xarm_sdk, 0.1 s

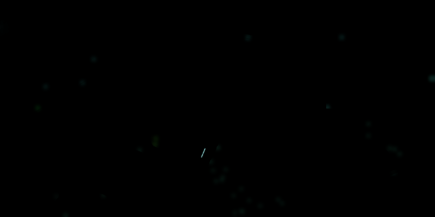R 270 -288 888, 0 0 -100, 0 100 0, 100. L 396 612 1204, 70 70 -14, 9 10 99, 0. Camera -589 557 1512, 68 -40 -61, -42 -90 12
right.set_servo_cartesian([269.9, -287.9, 888.3, 179.9, 0.1, -180.0])
right.set_gripper_position(850)
left.set_servo_cartesian([396.0, 611.7, 1203.7, 97.8, 0.3, 135.0])
left.set_gripper_position(0)

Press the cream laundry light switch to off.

right.set_servo_cartesian([270.5, -287.0, 888.5, 179.9, 0.0, -180.0])
left.set_servo_cartesian([397.4, 613.9, 1203.3, 97.7, 0.3, 135.1])
left.set_gripper_position(2)
